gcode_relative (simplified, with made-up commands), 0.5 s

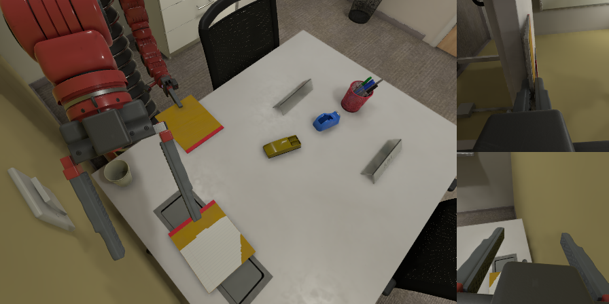R 865 -231 528, 79 -24 -57, -28 -96 1, 80. L 376 112 8, 97 -23 -3, 3 0 100, 5. Camera 958 -224 825, -32 36 -88, 69 72 4

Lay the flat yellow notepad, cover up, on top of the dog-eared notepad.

T2 G91 G1 X44.1 Y-16.4 Z74.3 A1.2 B3.1 C-1.7 S0.3
